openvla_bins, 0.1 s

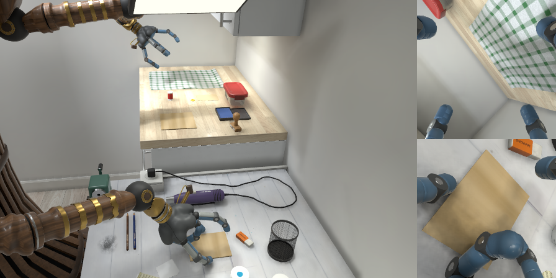R -14 327 1028, 62 61 50, 18 51 -84, 101, tips 0 -60 179, 85 0 179, -1 61 178, 26 0 113. L -225 -461 1754, 77 60 23, -63 75 17, 155, tips 0 87 179, 87 0 179, 0 -87 179, -87 0 179. Camera 1582, 4 -86 -51

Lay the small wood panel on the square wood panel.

128 128 128 128 128 128 129 128 128 128 128 128 128 129 127 129 128 128 128 128 128 128 128 128 128 201 128 128 128 128 128 128 128 128 128 128 128 128
